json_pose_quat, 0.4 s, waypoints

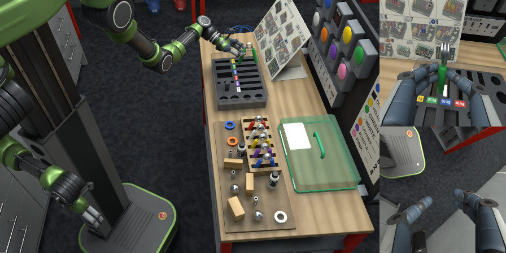R 170 -223 958, 35 -2 -94, 94 -4 35, 40, tips 0 -29 145, 12 28 146, -12 28 146. L 328 790 1010, 70 47 -54, 55 -84 -2, 10, tips 0 13 145, 12 -14 147, -12 -14 146. Base. Camera 757 -470 2077, -33 54 -78, 89 46 -6
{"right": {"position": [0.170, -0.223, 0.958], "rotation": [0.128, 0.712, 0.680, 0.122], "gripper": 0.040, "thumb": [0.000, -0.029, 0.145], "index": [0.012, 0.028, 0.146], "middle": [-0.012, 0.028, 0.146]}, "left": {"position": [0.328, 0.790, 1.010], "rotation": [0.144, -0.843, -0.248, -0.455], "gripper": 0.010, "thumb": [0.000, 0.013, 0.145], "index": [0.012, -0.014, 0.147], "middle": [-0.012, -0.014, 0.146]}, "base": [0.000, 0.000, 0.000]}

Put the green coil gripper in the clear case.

{"right": {"position": [0.170, -0.224, 0.958], "rotation": [0.132, 0.712, 0.678, 0.127]}, "left": {"position": [0.317, 0.808, 0.984], "rotation": [0.146, -0.844, -0.250, -0.452], "gripper": 0.000, "thumb": [0.000, -0.006, 0.135], "index": [0.012, 0.004, 0.139], "middle": [-0.012, 0.002, 0.139]}}
